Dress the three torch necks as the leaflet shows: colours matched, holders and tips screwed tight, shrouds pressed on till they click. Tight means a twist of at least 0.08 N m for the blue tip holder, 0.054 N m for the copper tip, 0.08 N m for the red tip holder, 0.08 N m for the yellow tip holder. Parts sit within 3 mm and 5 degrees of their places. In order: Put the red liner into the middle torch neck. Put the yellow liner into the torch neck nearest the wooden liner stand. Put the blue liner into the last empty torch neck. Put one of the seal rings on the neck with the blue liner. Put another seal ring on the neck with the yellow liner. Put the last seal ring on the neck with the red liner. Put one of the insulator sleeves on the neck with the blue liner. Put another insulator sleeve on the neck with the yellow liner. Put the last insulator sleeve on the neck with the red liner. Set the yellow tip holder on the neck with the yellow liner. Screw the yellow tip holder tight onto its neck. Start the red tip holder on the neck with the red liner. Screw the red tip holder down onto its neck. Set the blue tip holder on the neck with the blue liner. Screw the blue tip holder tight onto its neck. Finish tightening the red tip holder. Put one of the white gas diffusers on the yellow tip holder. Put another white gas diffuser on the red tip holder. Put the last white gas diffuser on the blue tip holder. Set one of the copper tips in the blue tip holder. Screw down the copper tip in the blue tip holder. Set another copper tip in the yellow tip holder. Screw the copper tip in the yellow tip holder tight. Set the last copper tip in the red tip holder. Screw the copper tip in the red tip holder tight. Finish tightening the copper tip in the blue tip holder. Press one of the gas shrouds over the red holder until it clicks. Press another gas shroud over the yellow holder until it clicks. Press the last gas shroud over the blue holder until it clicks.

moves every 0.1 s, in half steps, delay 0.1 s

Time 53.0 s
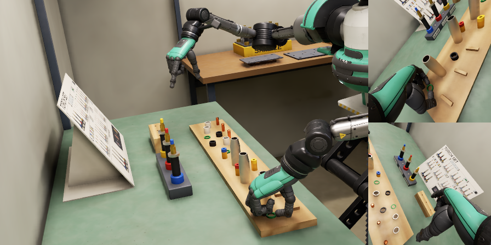C519 R489586604500600500426500433071t515488623i515605624m506543574r491540566l479539560e567569668 L530632456500600500595500470008t517470607i518438608m506457574r490460566l479461560e633564431

Lt501496499i501504499l501500497
Lm500500497r500500497
Lt500498499i500504499m500500497r500500497l501499498
Lm500500497l500500498
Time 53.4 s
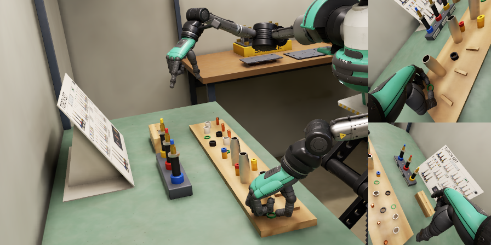C519 R489586604500600500426500433071t515488623i515605624m506543574r491540566l479539560e567569668 L530632456500600500595500470007t518469606i518438608m506456571r490460563l479461557e633564430

Lm500500497r500500497l500500498
Lm500500497l500500498
hold
Lm500499498r500499498l500499498
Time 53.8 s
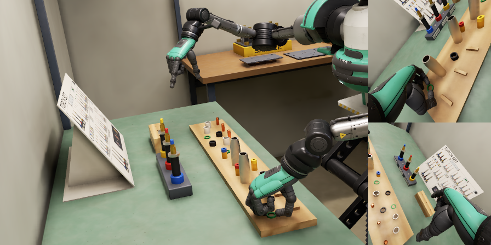C519 R489586604500600500426500433071t515488623i515605624m506543574r491540566l479539560e567569668 L530632456500600500595500470007t518469606i518438608m506456566r490460559l479460554e633564430

hold
hold
Lm500500499r499498499
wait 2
L500494500
L500484500
L497468501
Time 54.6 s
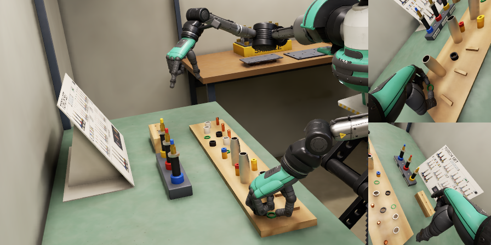C519 R489586604500600500426500433071t515488623i515605624m506543574r491540566l479539560e567569668 L530631456500600500595499470008t518469607i518438608m506456564r490458557l478459552e633564430

L497454503
L490432509
L478416517
L462416533e463496501
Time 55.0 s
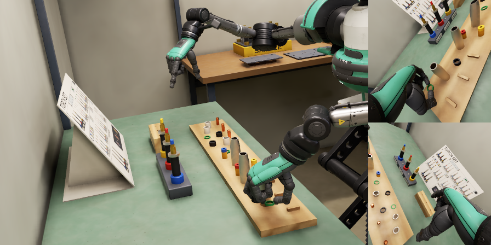C519 R489586604500600500426500433071t515488623i515605624m506543574r491540566l479539560e567569668 L529622457500600500595500470008t518469606i518438608m506456564r490458557l478459552e633563430

L449426545
L436438555
L430450561
L425458568
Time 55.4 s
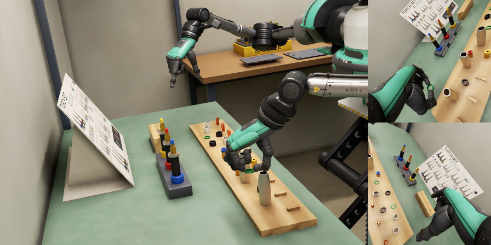C519 R489586604500600501426500433071t515488623i515605624m506543574r491540566l479539560e567569668 L520606465500600500595500470008t518469606i518438608m506456564r490458557l478459552e622563431

L424460570
L422462571
L422464571e408492546
L421468573e412486552
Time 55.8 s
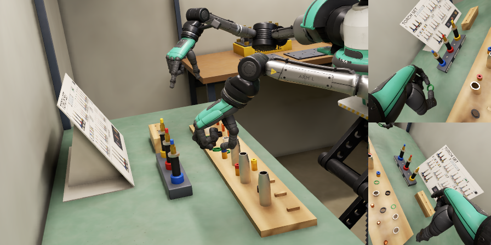C519 R489586604500600501426500433071t515488623i515605624m506543574r491540566l479539560e567569668 L504598480501600501595499470008t518469606i518438608m506456564r490458557l478459552e602566438

L420472570
L423484567
L429496563
L447512549
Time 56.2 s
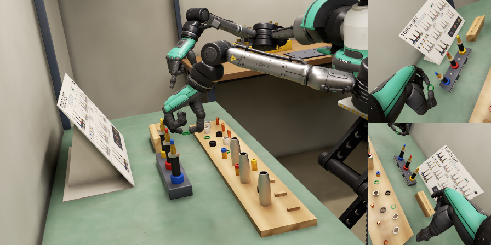C519 R489586604500600501426500433071t515488623i515605624m506543574r491540566l479539560e567569668 L487592494501600501595499470008t518469606i518438608m506456564r490458557l478459552e583563451

L465522532
L482518514
L494508504
hold
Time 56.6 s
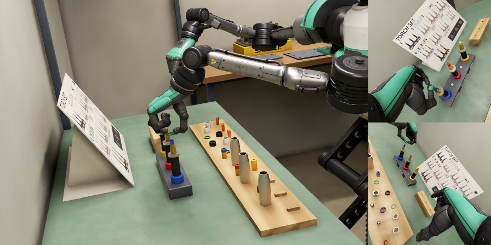C519 R489586604500600500426500433071t515488623i515605624m506543574r491540566l479539560e567569668 L478595502501600500595499470008t518469606i518438608m506456564r490458557l478459552e576564459

L500500500499500502500
L500500500
hold
Lt499498498i501505498
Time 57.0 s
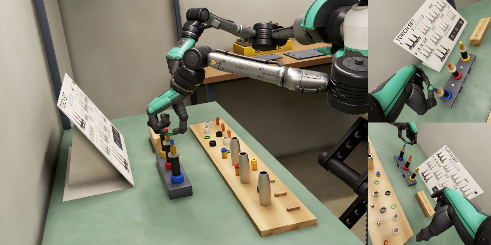C519 R489586604500600500426500433071t515488623i515605624m506543574r491540566l479539560e567569668 L478596502500600500595500470008t518469606i518438608m506456564r490458557l478459552e576564459

hold
hold
hold
hold
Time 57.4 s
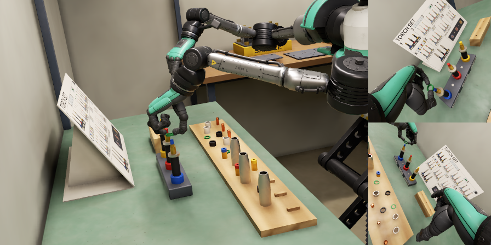C519 R489586604500600500426500433071t515488623i515605624m506543574r491540566l479539560e567569668 L478596502500600500595500470008t518469606i518438608m506456564r490458557l478459552e576564459

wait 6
L500500500502500501500
L502502501509500499500
L503506499518500498500
L503510499522500500500
L503510499522500500500
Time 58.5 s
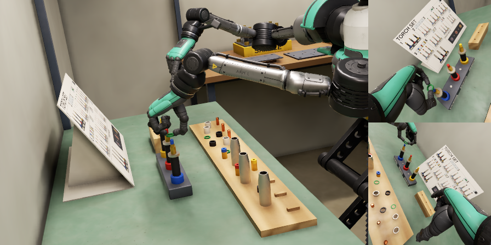C519 R489586604500600500426500433071t515488623i515605624m506543574r491540566l479539560e567569668 L479597503501600508595502470008t518469606i518438608m506456564r490458557l478459552e577565459

L503510499518500498500
L501512498514500497500
L501522498
L501530498
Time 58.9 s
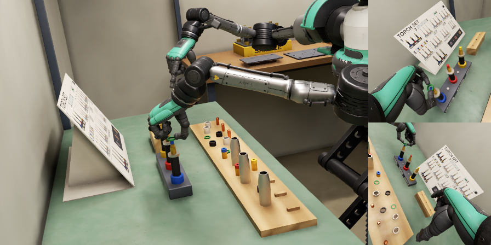C519 R489586604500600500426500433071t515488623i515605624m506543574r491540566l479539560e567569668 L479599503502598520595504470008t518469606i518438608m506456564r490458557l478459552e578569457

L501526498
L500514500
L501504503
hold
